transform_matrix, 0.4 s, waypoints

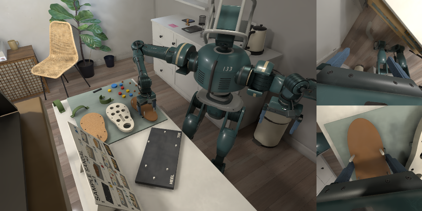R 273 -339 33, 0 0 -100, 90 -43 0, 92. L 258 343 252, 0 0 -100, 0 -100 0, 110. Base. Camera 1044 278 876, -64 -44 -63, -55 83 -2
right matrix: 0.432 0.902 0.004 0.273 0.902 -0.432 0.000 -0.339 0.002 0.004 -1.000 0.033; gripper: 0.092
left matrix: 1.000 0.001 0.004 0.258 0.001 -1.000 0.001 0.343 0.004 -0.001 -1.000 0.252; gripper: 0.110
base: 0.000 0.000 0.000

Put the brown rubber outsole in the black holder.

right matrix: 0.440 0.898 0.006 0.279 0.898 -0.440 -0.001 -0.335 0.002 0.006 -1.000 0.051; gripper: 0.080
left matrix: 1.000 0.002 0.000 0.258 0.002 -1.000 0.001 0.343 0.000 -0.001 -1.000 0.252
base: 0.000 0.001 0.001
